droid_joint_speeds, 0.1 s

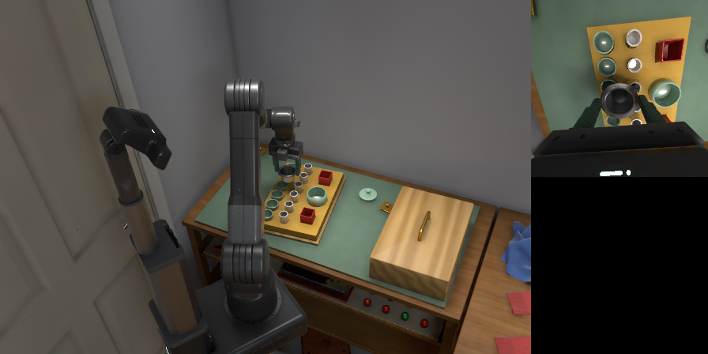R joints -55 46 81 0 53 16, 420 401 147, 0 0 -100, 63 -78 -1, 69. Torso joints 493. Base. Camera -276 -917 1445, 31 68 -66, 87 -49 -9

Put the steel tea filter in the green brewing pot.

[0.41, -0.09, 0.23, 0.00, -0.13, -0.41, 0.44, 0.000, 0.000, 0.000, 0.00]
